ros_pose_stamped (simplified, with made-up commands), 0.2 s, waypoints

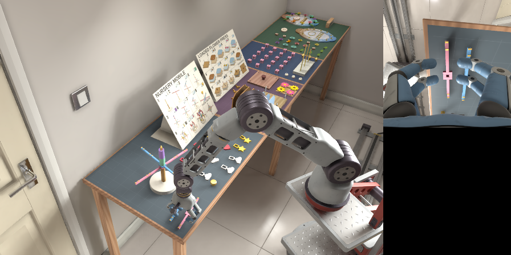R 796 -237 818, 0 0 -100, 58 -82 0, 35, tips 18 -25 131, 18 26 130, -18 25 130, -18 -25 130. Base. Camera 1164 559 2047, -34 -68 -64, -89 45 0
pose: {position: {x: 0.7956, y: -0.2372, z: 0.8183}, orientation: {x: 0.953, y: 0.302, z: 0.000, w: 0.000}}
gripper: {position: 0.0350}
thumb: {thumb_x: 0.0182, thumb_y: -0.0254, thumb_z: 0.1308}
index: {index_x: 0.0184, index_y: 0.0256, index_z: 0.1305}
middle: {middle_x: -0.0184, middle_y: 0.0253, middle_z: 0.1304}
ring: {ring_x: -0.0184, ring_y: -0.0248, ring_z: 0.1304}
base: {forward: 0.0000, left: 0.0000, turn_left: 0.000}

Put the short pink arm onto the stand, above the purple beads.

pose: {position: {x: 0.7956, y: -0.2372, z: 0.8073}, orientation: {x: 0.953, y: 0.302, z: 0.000, w: 0.000}}
gripper: {position: 0.0305}
thumb: {thumb_x: 0.0182, thumb_y: -0.0214, thumb_z: 0.1308}
index: {index_x: 0.0184, index_y: 0.0226, index_z: 0.1305}
middle: {middle_x: -0.0184, middle_y: 0.0223, middle_z: 0.1304}
ring: {ring_x: -0.0184, ring_y: -0.0218, ring_z: 0.1303}
base: {forward: -0.0001, left: 0.0001, turn_left: 0.000}
